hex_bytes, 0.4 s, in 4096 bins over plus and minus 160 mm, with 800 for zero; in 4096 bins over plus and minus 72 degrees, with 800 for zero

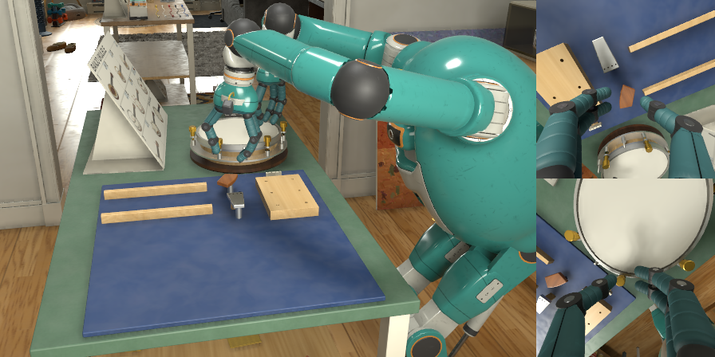R -7 446 1357, -15 99 -2, 56 10 82, 24, tips 0 -21 146, 12 20 147, -12 20 147. L -79 446 1145, -14 99 2, -96 -14 22, 39, tips 0 29 145, 12 -27 146, -12 -27 146. Base. Camera 568, 0 41 91, 100 0 0

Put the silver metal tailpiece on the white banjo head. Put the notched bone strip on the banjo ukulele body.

5464F886A72277C3C2CF3800800800800800800800800800B1A6968C48C582B57CB00800800800800800800800800800800800800
